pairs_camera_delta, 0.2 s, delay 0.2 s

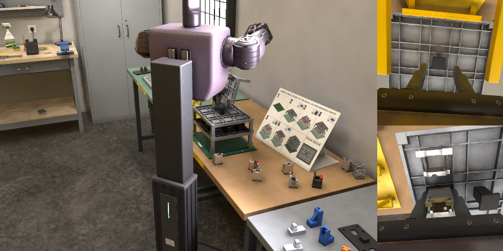R 150 -110 2009, 2 91 40, 34 37 -86, 41. L 155 -235 2292, 83 31 47, -34 -38 86, 50. Base. Camera 906, -2 -91 -41

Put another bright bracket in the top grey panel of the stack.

R: position x=+0 y=+3 z=+0 rotation rx=-0.1 ry=-0.1 rz=+0.1 grip=+15 | L: position x=+0 y=+0 z=+0 | base forward=+0 left=+0 turn_left=+0.0
